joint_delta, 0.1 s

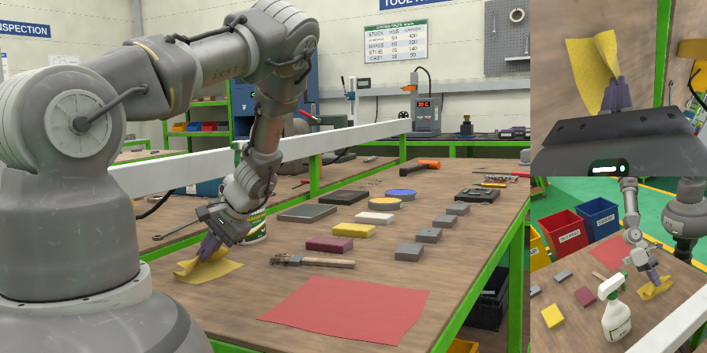R joints 15 68 37 93 13 24 -12, 537 241 893, -1 64 -77, -1 77 64, 3. Torso joints 215. Camera -303 -473 1213, 83 54 -14, 54 -84 -5

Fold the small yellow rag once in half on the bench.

R527536518490496497468497
